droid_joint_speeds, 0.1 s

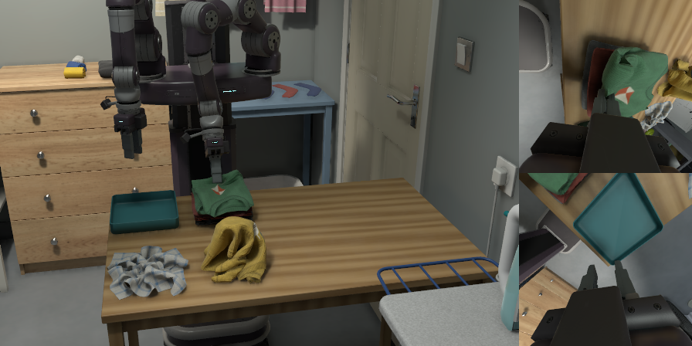R joints 11 31 11 132 1 5 -71, 328 -240 181, -1 0 -100, 86 -50 -1, 34. L joints -49 45 37 111 36 -36 106, 326 2 72, 46 1 -89, 89 1 46, 5. Torso joints 820. Base. Camera 2017 -158 792, -91 16 -38, 17 98 -1

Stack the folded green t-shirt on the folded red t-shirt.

[0.00, 0.00, 0.00, 0.00, 0.00, 0.00, 0.00, 0.64, -0.05, 0.00, 0.00, 0.01, 0.04, 0.01, 0.01, 0.79, 0.000, 0.000, 0.000, 0.00]
